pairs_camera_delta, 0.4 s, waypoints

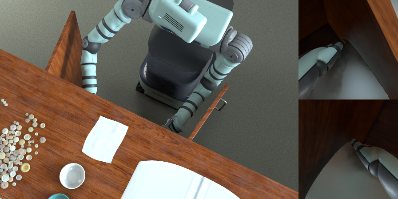R -197 126 1434, 80 27 -53, -56 66 -50, 25, tips 47 87 62, 23 121 81, 3 129 86. L -33 169 1422, -92 -18 -34, 1 -90 44, 25, tips 47 -87 63, 23 -120 81, 4 -129 86. Camera 2067, 6 -35 -93

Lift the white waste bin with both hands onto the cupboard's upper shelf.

R: position x=+5 y=+13 z=+6 rotation rx=+0.0 ry=-1.3 rz=-2.3 grip=-14 thumb thumb_x=+0 thumb_y=+0 thumb_z=+0 index index_x=+0 index_y=+0 index_z=+0 middle middle_x=-5 middle_y=-24 middle_z=+18 | L: position x=-10 y=+7 z=+6 rotation rx=-0.7 ry=+0.7 rz=+2.3 grip=-15 thumb thumb_x=+0 thumb_y=+0 thumb_z=+0 index index_x=+0 index_y=+0 index_z=+0 middle middle_x=-3 middle_y=+24 middle_z=+19
